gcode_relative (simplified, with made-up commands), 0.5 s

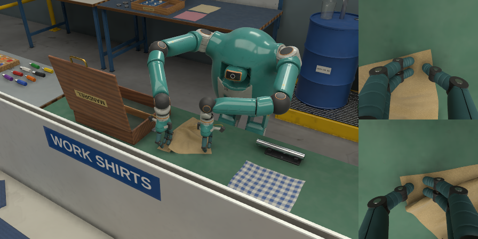R 589 -142 5, -1 0 -100, -100 2 1, 15, tips 0 -16 145, 12 16 146, -12 15 146. L 512 41 5, -1 -1 -100, 96 28 -2, 14, tips 0 16 145, 12 -15 146, -12 -15 147. Base. Camera 1605 607 983, -70 -45 -56, -54 84 -2

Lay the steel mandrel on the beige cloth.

T1 G91 G1 X0.0 Y0.0 Z0.0 A0.0 B0.0 C0.0 S17.3
T1 M100 (thumb) 0.0 -1.3 0.8
T2 G91 G1 X8.7 Y7.3 Z0.2 A0.4 B-0.3 C-3.4 S19.1
T2 M100 (thumb) 0.0 1.7 1.2
T2 M100 (index) 0.0 -0.9 0.4
